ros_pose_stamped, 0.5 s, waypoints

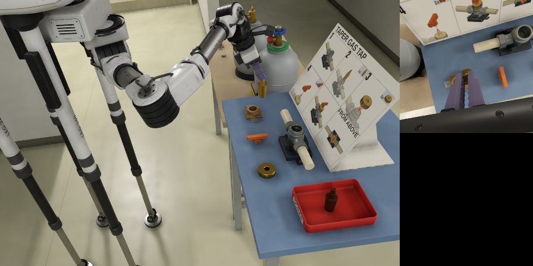R 703 38 190, 41 6 -91, 17 -98 1, 8. Base. Camera 683 -939 784, -16 75 -64, 99 12 -10
pose: {position: {x: 0.7034, y: 0.0384, z: 0.1899}, orientation: {x: -0.974, y: -0.087, z: -0.210, w: 0.014}}
gripper: {position: 0.0075}
base: {forward: 0.0000, left: 0.0000, turn_left: 0.000}

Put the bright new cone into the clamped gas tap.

pose: {position: {x: 0.8030, y: -0.1010, z: 0.1828}, orientation: {x: -0.972, y: -0.101, z: -0.209, w: 0.018}}
gripper: {position: 0.0000}
